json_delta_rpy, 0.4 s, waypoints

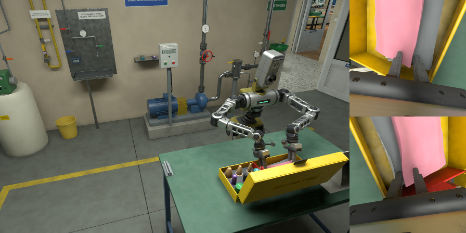R 557 -260 52, 41 11 -91, 91 0 41, 23. L 555 -45 51, 41 -10 -91, -91 0 -41, 24. Base. Camera 1459 -1076 1037, -84 22 -49, 26 96 -2

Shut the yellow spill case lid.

{"right": {"position": {"x": -3.7, "y": 0.1, "z": 14.6}, "rotation": {"roll": -0.2, "pitch": 0.9, "yaw": 0.0}}, "left": {"position": {"x": -3.2, "y": 0.1, "z": 14.5}, "rotation": {"roll": 0.1, "pitch": 0.9, "yaw": 0.0}}}
